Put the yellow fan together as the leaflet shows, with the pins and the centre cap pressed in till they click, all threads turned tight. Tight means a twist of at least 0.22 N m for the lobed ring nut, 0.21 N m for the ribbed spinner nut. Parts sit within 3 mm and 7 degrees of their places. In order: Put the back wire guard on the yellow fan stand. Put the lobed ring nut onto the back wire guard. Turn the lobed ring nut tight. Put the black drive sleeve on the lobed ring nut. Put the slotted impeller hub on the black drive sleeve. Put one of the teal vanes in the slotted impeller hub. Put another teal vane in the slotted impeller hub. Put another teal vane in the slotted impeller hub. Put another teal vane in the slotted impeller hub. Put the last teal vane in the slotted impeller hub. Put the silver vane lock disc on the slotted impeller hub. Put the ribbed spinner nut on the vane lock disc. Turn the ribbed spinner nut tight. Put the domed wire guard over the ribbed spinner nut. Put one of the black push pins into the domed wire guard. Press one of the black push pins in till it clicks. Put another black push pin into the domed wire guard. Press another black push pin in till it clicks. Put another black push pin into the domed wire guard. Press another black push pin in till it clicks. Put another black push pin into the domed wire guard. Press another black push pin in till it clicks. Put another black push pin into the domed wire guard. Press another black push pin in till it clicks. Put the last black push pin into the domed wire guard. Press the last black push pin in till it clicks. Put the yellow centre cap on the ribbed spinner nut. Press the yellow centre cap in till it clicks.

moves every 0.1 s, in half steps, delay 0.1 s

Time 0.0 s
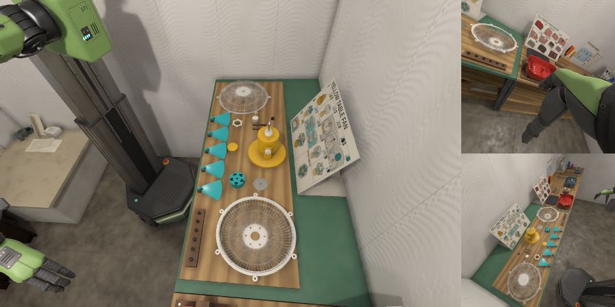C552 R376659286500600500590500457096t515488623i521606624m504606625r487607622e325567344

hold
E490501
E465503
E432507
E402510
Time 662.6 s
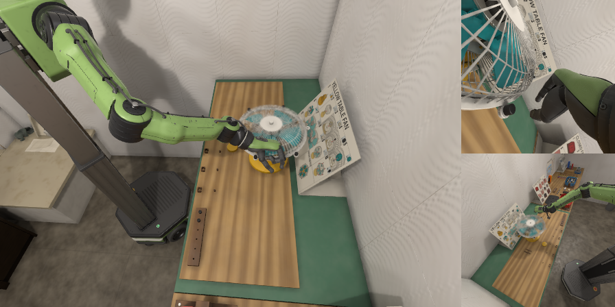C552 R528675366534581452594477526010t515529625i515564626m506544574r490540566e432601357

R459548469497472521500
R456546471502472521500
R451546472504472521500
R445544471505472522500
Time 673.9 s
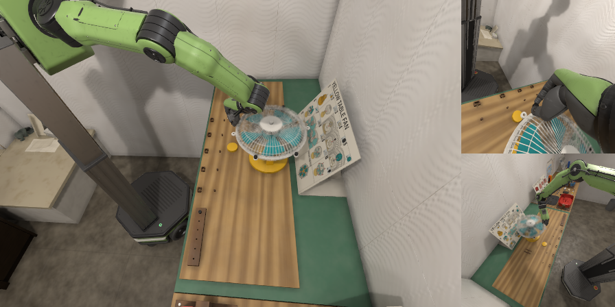C552 R492659410495600508448490585001t515536624i516558625m506545563r490543556e457566385

R499504502500504500500
R500508504500510500500
R498514504500518500500
R500518500500524500500
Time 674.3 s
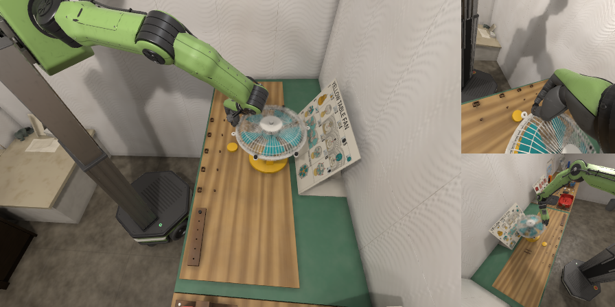C552 R491660410495600508450491586001t515536624i516558625m506545563r490543556e457566385

R500520500500524500500
R500518500500522500500
R502514501500518500500
R502510501500512500500
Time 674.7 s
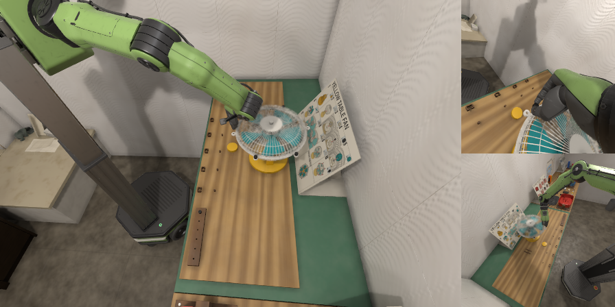C552 R491664411496600509467491594001t515536624i516558625m506545563r490543556e454568380

R500504500500506500500
hold
hold
hold
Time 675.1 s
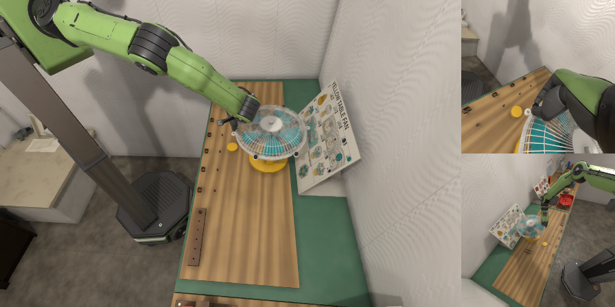C552 R492665411497600509472491596001t515536624i516558625m506545563r490543556e453569378

hold
R500500500
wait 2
R498504499499504502500
R498508499496510503500
R500508500494512503500
R501508503494512503500
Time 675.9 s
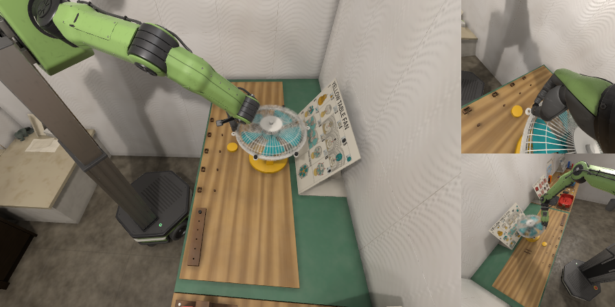C552 R491666410496600508475492597001t515536624i516558625m506545563r490543556e453569378

R499510502495508502500
R497512501496506500500
R499512502496504498500
R499508502497502496500
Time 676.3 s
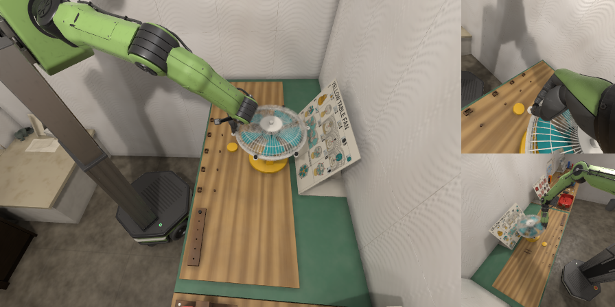C552 R491668410495600504482495598001t515536624i516558625m506545563r490543556e453569378

R500504500
hold
hold
R497502501t502518493i504479491
R496504503t503526489i506472486
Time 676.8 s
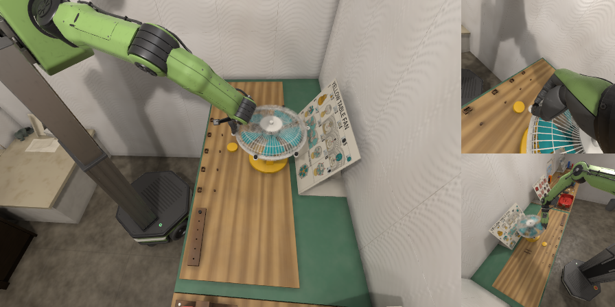C552 R491669410497600503483497598001t515536624i516558625m506545563r490543556e453569378

R498506504498500499500t503527488i506471485
R499506502497500496500t503528488i506470485
R499506502i506471485
R498508499497502496500
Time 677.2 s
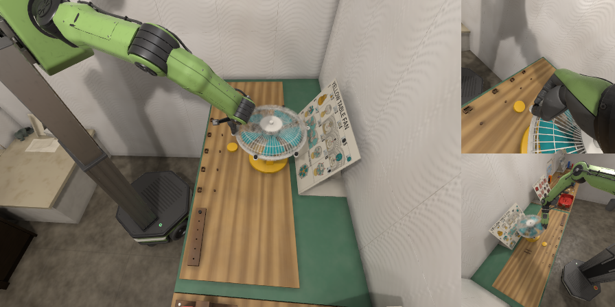C552 R491671411498600502483498598000t514536624i516556625m506545563r490543556e453569378

R498510499
R498510499
R501512498498500499500
R501510498t505529487
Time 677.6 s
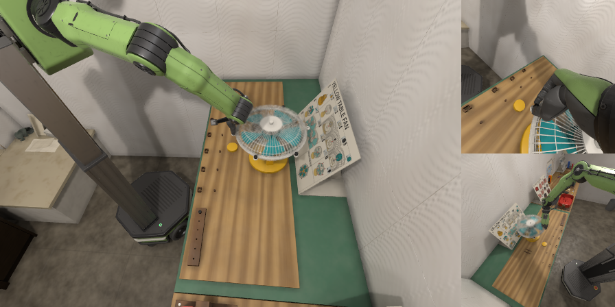C552 R491671411500600501483499599000t514536624i516556625m506545562r490543556e453569378

R501508498
hold
hold
R501510498499502497500t507539478i508463476
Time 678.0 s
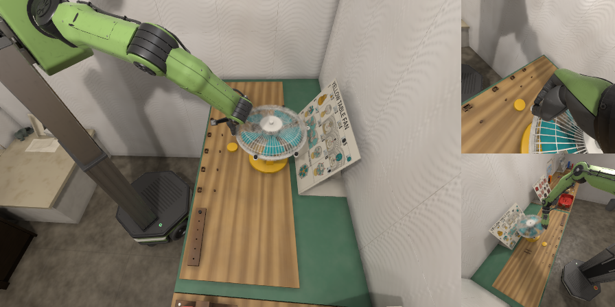C552 R491672411500600500483500599000t514536624i516556625m506545562r490543556e453569378

R501512498497502496500t508541476i509460473
R499514497497502496500
R499518497497500496500t507540476
R500520496496500495500
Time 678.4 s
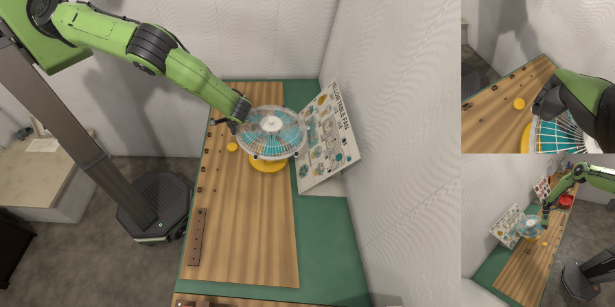C552 R491672411502600499484501599000t514537623i516557625m506545563r490543556e453569378

R500518496496502495500
R499516497
hold
hold
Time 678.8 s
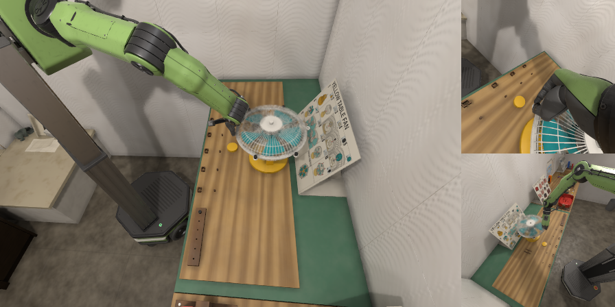C552 R490674411506600497485504599000t514538623i517557625m506545563r490543556e453569378

R512510495t503532481i508465476
hold
Rt503533480i508464475
R512510495500500500500t503532481
R509506496503500504500t501523488i505473484m500500502r500499502
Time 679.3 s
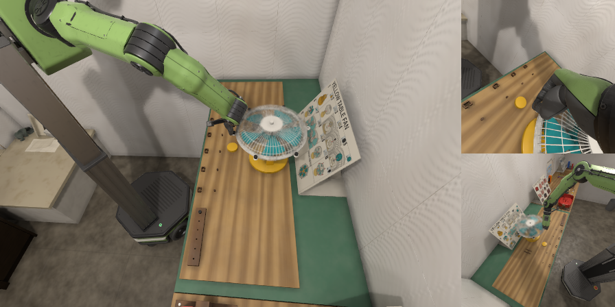C552 R489674411505600497485503599000t518544621i517552624m506545563r490543556e453569378

R505500496503500506500t499502499i501494497m500499504r500498506
R502496496502498508500t497487503i498510501m500499509r500497507
R499494497503498506500t497485504i498512502m500499506r500499506
R498490499503500504500t497487503i498511502r500500505
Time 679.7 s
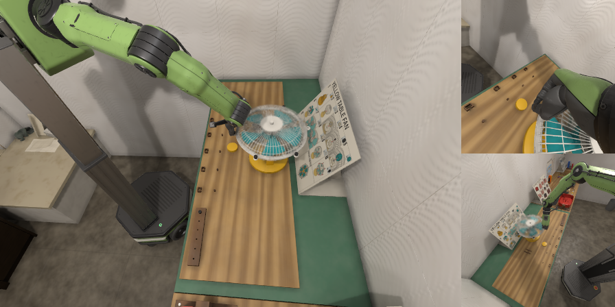C552 R490674411500600500483500599000t517539622i517555624m507544569r490540562e453570378

R496490500503500504500i499507501m500500502
R498486499503500504500m500500502r500500502
R501484498503498506500i500501500m500500502
R505482498503498506500m500500502
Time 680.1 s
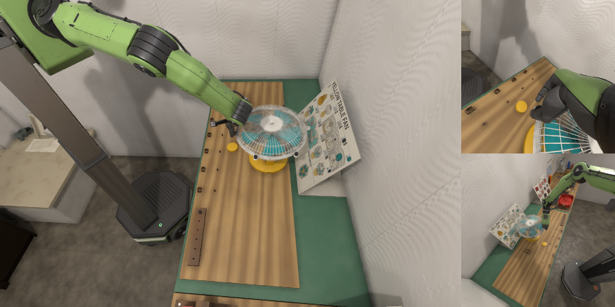C552 R489672410497600502483498599010t515529624i515565625m507544572r490540566e453570378

R506482497504500505500
R505484491512508502500m500500502
R501490485520514497500
R500494479524518497500
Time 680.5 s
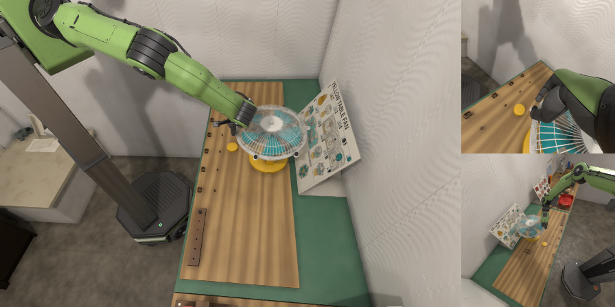C552 R491668410494600507485492599011t515529624i515565625m507544574r490540566e452571376

R500496479524518497500
R502500483525518496500
R502504488523516496500
R499504493513510498500
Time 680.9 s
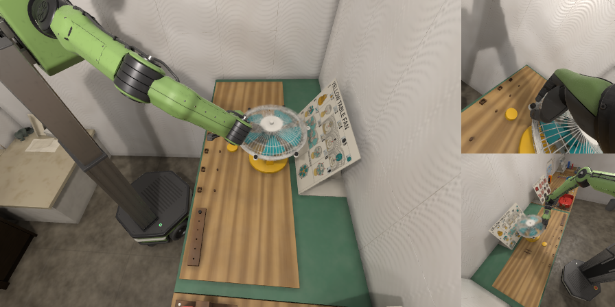C552 R491668406499596527498473596011t515529624i515565625m507544574r490540566e444579367

R499502497505504498500
hold
hold
R498508504498504499500
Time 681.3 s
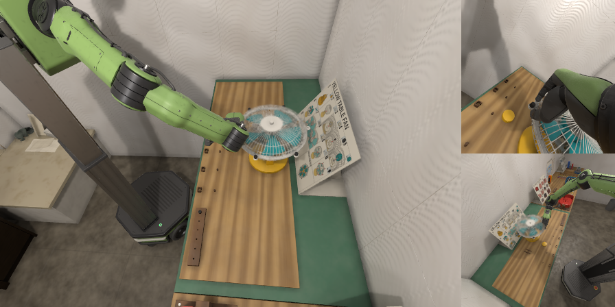C552 R491668405500595532501468595011t515529624i515565625m507544574r490540566e441583365

R497514505498508499500
R497516505498508499500
R496512503500506500500
R498512499500506500500
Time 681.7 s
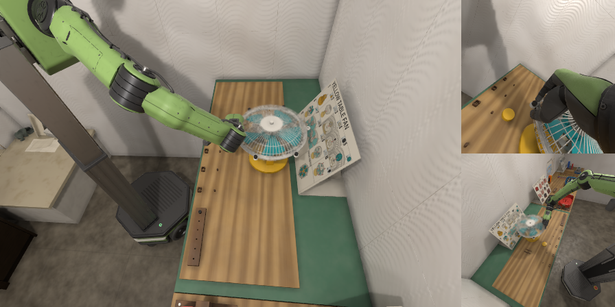C552 R491670406502595531505469595011t515529624i515565625m507544574r490540566e440583364

R502514496500508500500
R502512496500508500500
R501514494499508502500
R503518495497508501500i499498500
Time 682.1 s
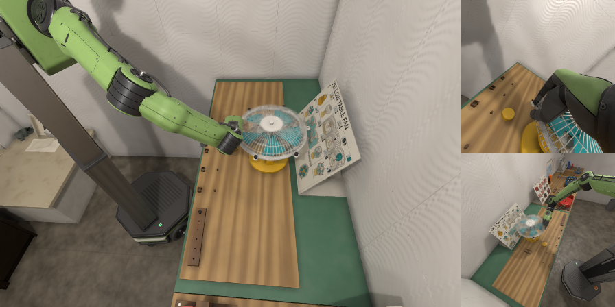C552 R491672406504595531509469594011t515529624i515567626m507544575r490540566e439586363

R505520496497508501500i499497500
R506520494i499496500
R507522495496506500500i500495499
Ri500494499
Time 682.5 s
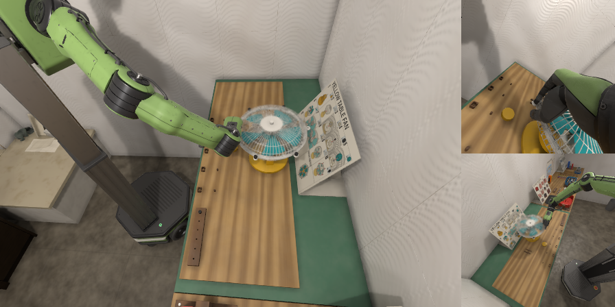C552 R490672405504594533513467594012t515529624i515569626m507544575r490540566e438587362

Ri500493499
hold
Ri500492499
hold
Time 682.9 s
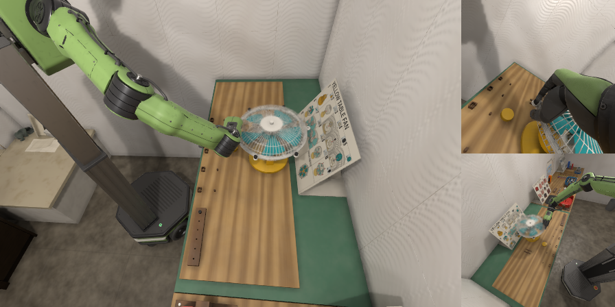C552 R490672406505594533513466593012t515529624i515567625m507544575r490540566e438588362

Ri500492499
Ri500491499
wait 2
Ri501491499
hold
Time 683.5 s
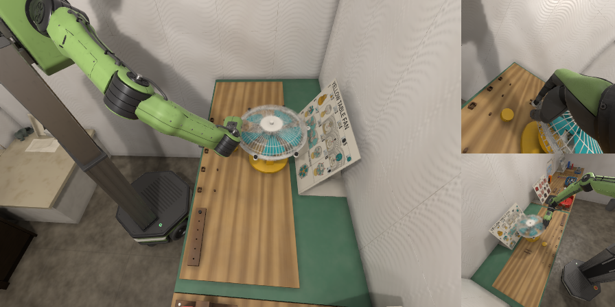C552 R490672406505594533513466593011t515529624i515566626m507544575r490540566e438588362

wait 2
Ri500491498
hold
R506518497493500501500i500490498
R506512497493496501500
R505504498493492501500i501491498
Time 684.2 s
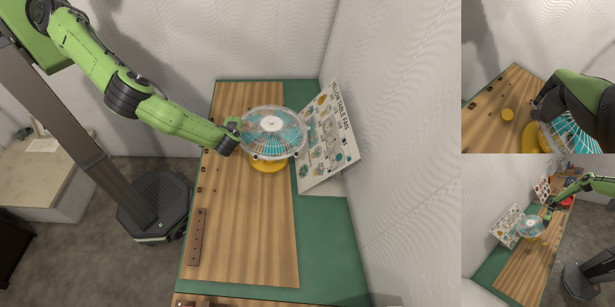C552 R490672406505594533513466593011t515529624i515565626m507544575r490540566e438587363

R504498500493490501500i501491498
R502486501496488500500
R500474500497484501500i500495499
R500476500497486501500i499504501
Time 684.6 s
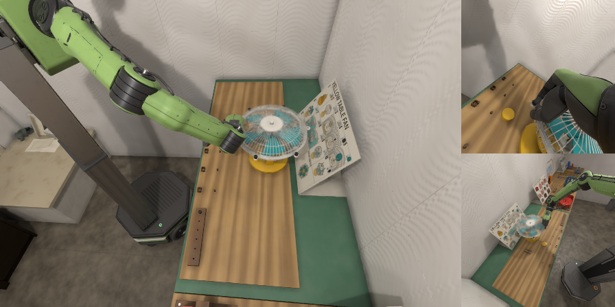C552 R491671406502595531506469595007t515529624i516557624m507544575r490540566e440584364

R499490502i499508501
hold
R500500500
Rt500499500i500503500
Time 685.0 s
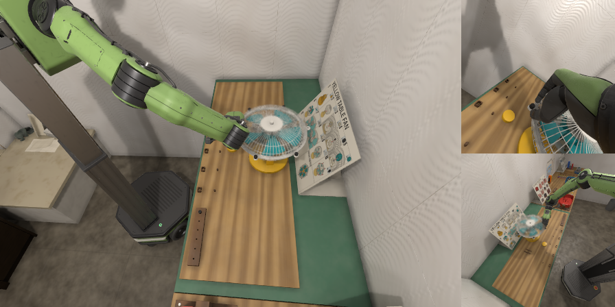C552 R491668406500595530500470595009t515529624i515563625m507544575r490540566e442582365

R492506489502502501500
R481516476503506504500
R470530454502510505500
R460542435499514506500
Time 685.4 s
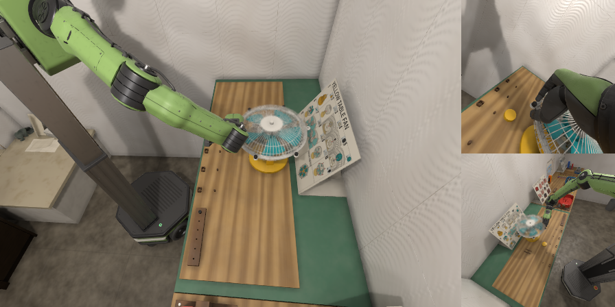C552 R491669405500595531501469595011t515528624i515565625m507544575r490540566e441583364

R454550422497516505500
R451550418497518505500
R450550416495520504500
R449550417494522503500
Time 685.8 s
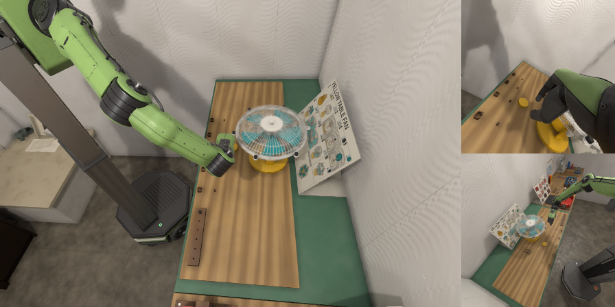C552 R482678390499595531512470595011t515528624i515565625m507544575r490540566e433590359

R448548417492522502500
R448548417490522501500
R449546415488524500500
R448546417487524499500
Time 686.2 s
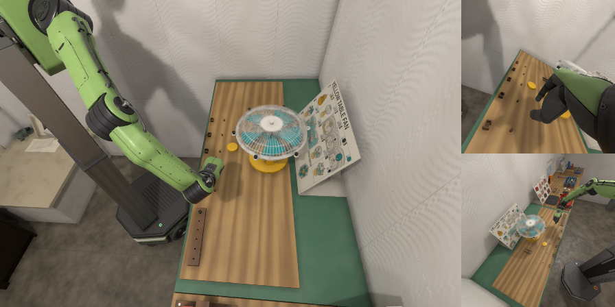C552 R470690370501597526530475592011t515528624i515565625m507544575r490540566e422597354

R449544422485522499500
R452540426485522499500
R462530440487518499500
R474520461491512500500
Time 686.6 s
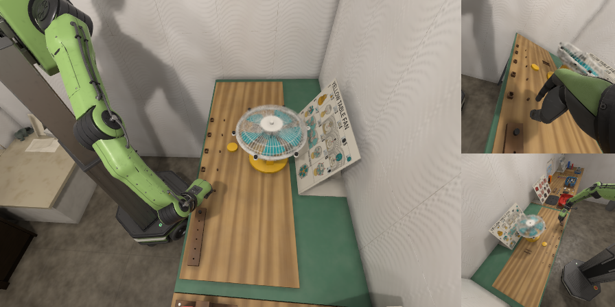C552 R460699352505599516545484588012t515528624i515565625m507544575r490540566e413603352

R486512479494506499500
R495504493
hold
hold
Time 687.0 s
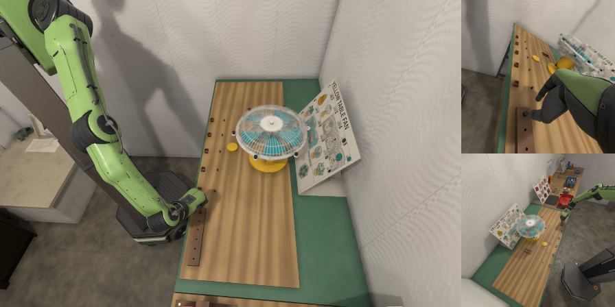C552 R456702346506599511550487586012t515528624i515565625m507544575r490540566e410606352

R499500502
R499506502
R499518502e500518500
R499530502e500530500
R501530498e502532501
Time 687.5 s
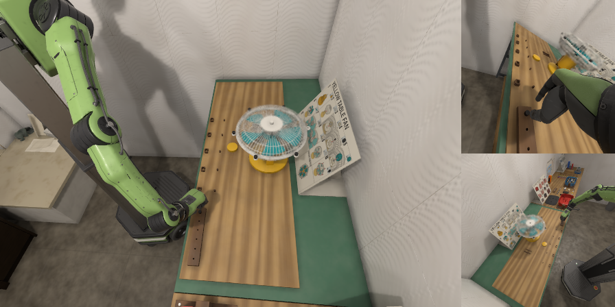C552 R456705346507599511550487586012t515528624i515565625m507544575r490540566e409607352

R501518498e502520501
hold
hold
R498506504500504500500
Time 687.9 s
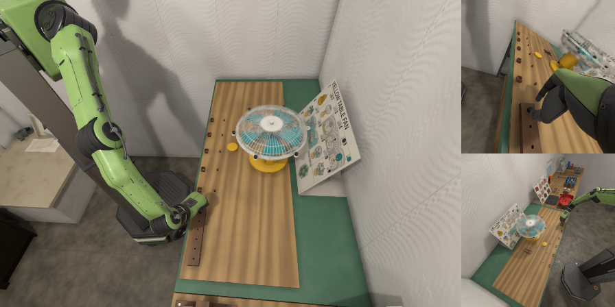C552 R456708346506599511550487586012t515528624i515565625m507544575r490540566e409611352

R496516503499510502500
R497522501499514502500
R497524501500516500500
R499522502500514500500
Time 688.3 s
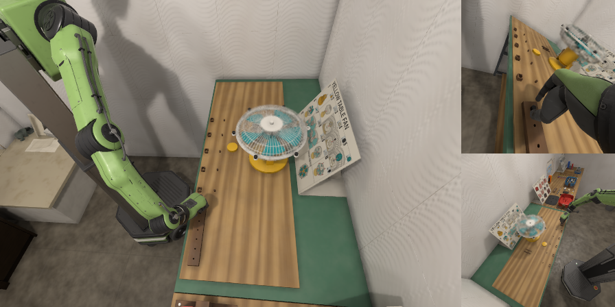C552 R456712346506599510556488582012t515528624i515565625m507544575r490540566e408613352

R497516501500510500500
R500508500
R500504500500502500500
hold
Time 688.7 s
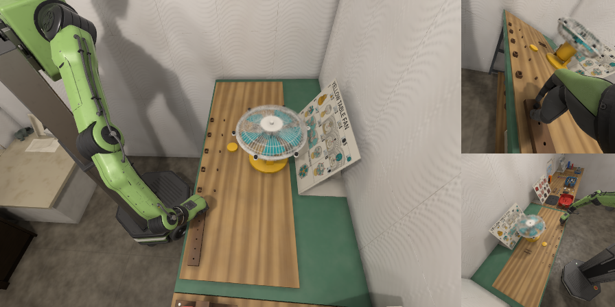C552 R455714346507599510561488578011t515529624i515565625m507544575r490540566e407616353

hold
Rt500504500i500497500
hold
Rt500504500
Rt500504500i500497500
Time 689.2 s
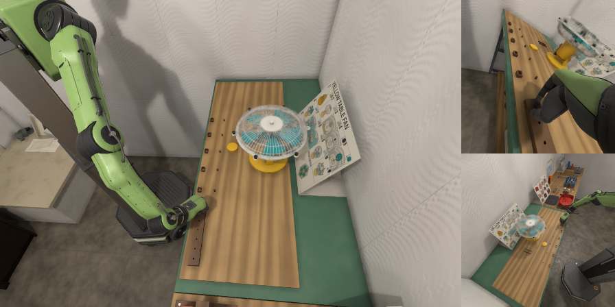C552 R455714346507599509561488578009t515530624i516564625m507544575r490540566e407616353

Rt500504500i500497500
Rt500504500i500497500
R501502503t500504500i500496500
Rt500504500i500501500
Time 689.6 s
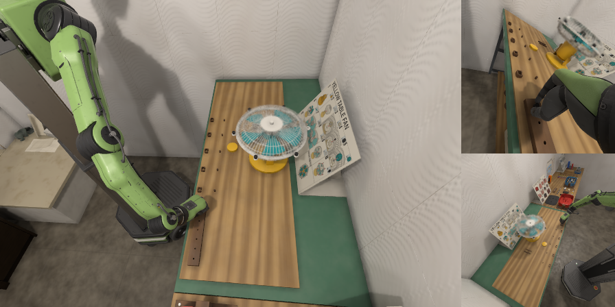C552 R455715346507599509561488578003t515534624i516561625m507544575r490540566e407616353

Rt500500499i500499500
Rt500506498i501493498m500500498r500500499
Rt501511496i502486495m500500497r500500497
Rt502516495i503484494m500500497
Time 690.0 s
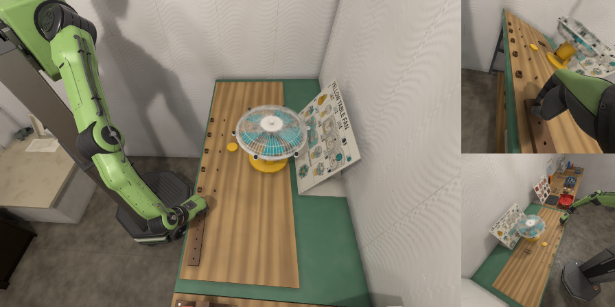C552 R456715346507599510561488578001t515536624i516560625m507544574r490540566e407616353

Rm500500497r500500497
Rm500500497r500500497
R500496500500496500500t502513495i502487495m500500497
R500488500500492500500t502515495i502486495m500500497r500500497
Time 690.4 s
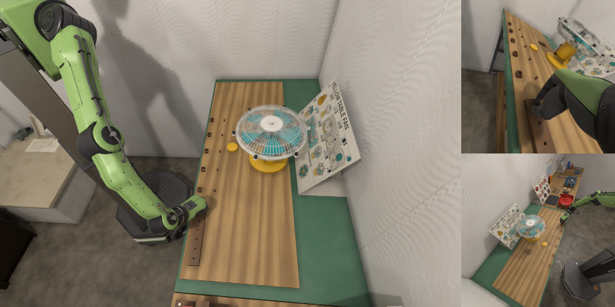C552 R456715346507599510561488578000t515537624i516558625m507544570r490540562e407616353

R500480500500488500500t501512496i501488496m500500497r500501497
R502474501500484500500t501507498i501493498m500500497
R499474502500482500500t501505498i501494498m500500497r500501498
R499478502500486500500i501494498m500500497r500501498
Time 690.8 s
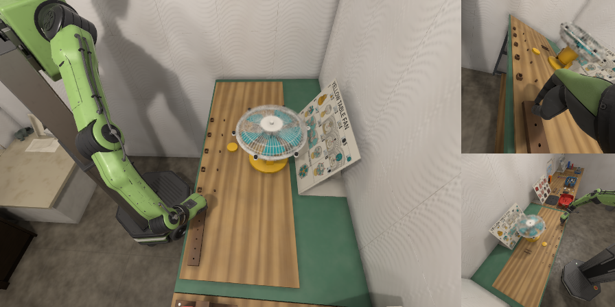C552 R456712346506599510556488582000t515538624i516559625m507544567r490541559e408613352

R499484502502490501500
Rm500501499r500501499
R500498500
hold
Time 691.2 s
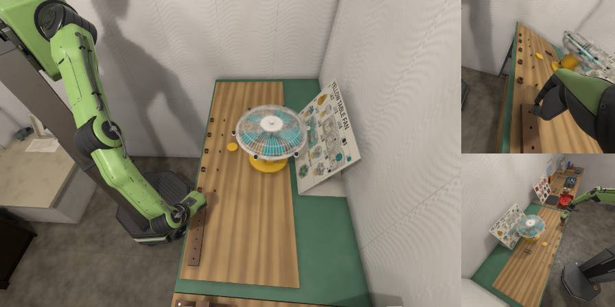C552 R455708346505599511548488587000t516537624i516559625m507544564r490542557e410610351

hold
R500506500500502500500
R497512501499504497500
R497512501499504497500
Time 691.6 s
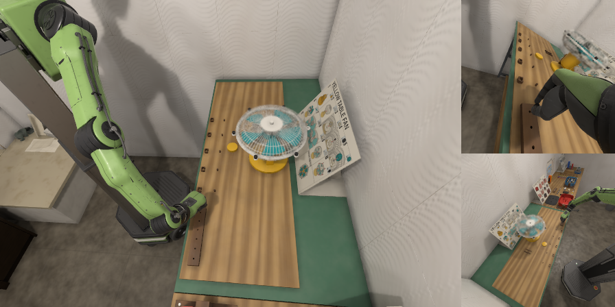C552 R456708346506599511549488586000t516537624i516559625m507545564r490543556e410610351

R497512501498504499500
R498512499498506499500
R499510502
R500506500498502499500
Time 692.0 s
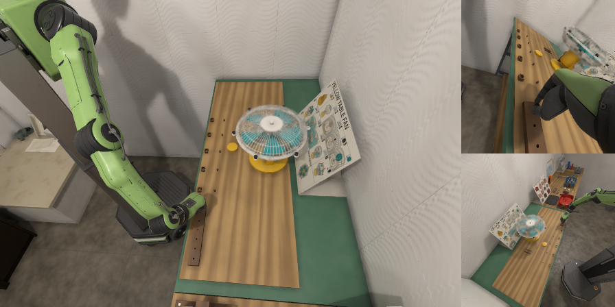C552 R455711346508599510552488584000t516537624i516559625m507545564r490543556e408613352

hold
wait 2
R500502500500502500500
R500506500
R500508500498504499500
